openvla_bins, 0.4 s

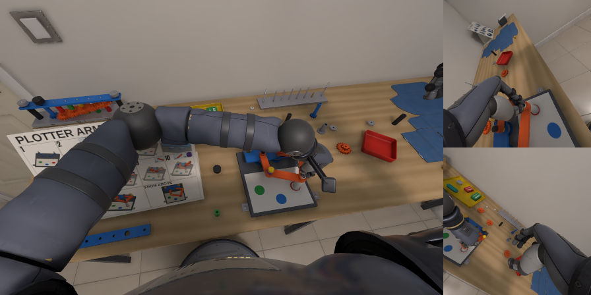R 382 -79 302, 0 56 83, -21 -81 55, 30, tips 16 24 124, 24 69 126, 7 70 125, -10 40 66, -22 39 59. L 249 74 528, 0 56 83, -95 26 -18, 0, tips 15 -39 124, 24 -50 126, 6 -56 125, -10 -43 56, -22 -42 51. Base. Camera 1395, 0 -56 -83

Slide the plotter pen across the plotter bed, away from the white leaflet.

128 128 128 128 128 128 80 128 128 128 128 128 128 128 128 128 128 128 128 128 128 128 128 128 128 128 128 128 1 128 130 129 128 128 128 128 128 128 128 128 128 128 128 128 128 128 128
